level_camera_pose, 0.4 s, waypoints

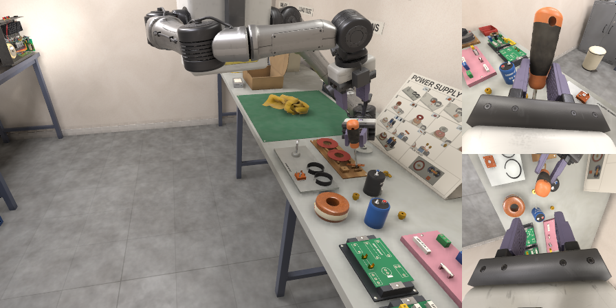R 307 262 703, 28 94 17, 92 -32 22, 46. L 368 413 763, -50 1 -87, -85 20 49, 29. Base. Camera 1429, 0 52 85, 100 0 0
R577566426528594517592468522046 L592603441450501413415520549029 B500500500

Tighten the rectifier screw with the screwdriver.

R580576431535591522552462577046 L592603441450501413415521549014
